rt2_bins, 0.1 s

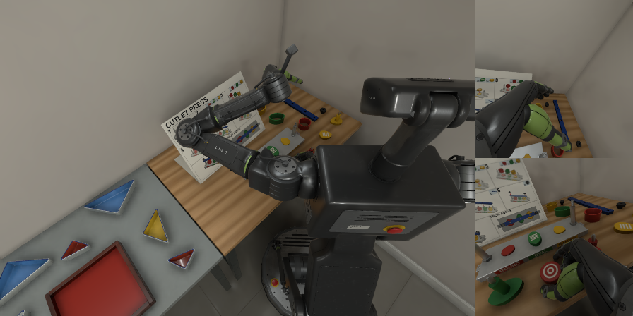R 283 129 13, -5 73 -68, 100 8 0, 39, tips 15 10 124, 15 85 126, 6 44 74, -10 40 66, -21 39 59. L 452 191 356, 60 -60 -53, -69 -73 4, 96, tips 15 12 123, 21 -106 124, 4 -106 125, -13 -107 122, -28 -104 102. Base. Camera -287 291 886, 58 8 -81, 6 -100 -6

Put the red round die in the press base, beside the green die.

0 128 128 128 128 128 128 169 128 129 128 128 127 128 128 128 128 128 128 128 128 128 128 128 128 128 128 128 128 0 128 128 128 128 128 128 128 128 128 128 128 128 128 128 128 128 128 128
